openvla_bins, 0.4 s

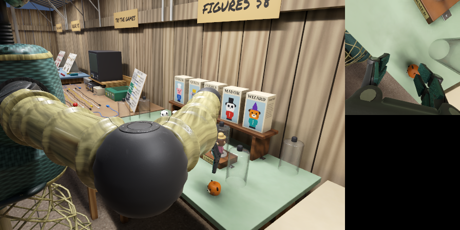R 108 173 799, -2 95 32, 94 12 -32, 72. Base. Camera 505, 2 -95 -32

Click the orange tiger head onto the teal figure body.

155 150 103 129 145 135 164 128 128 128
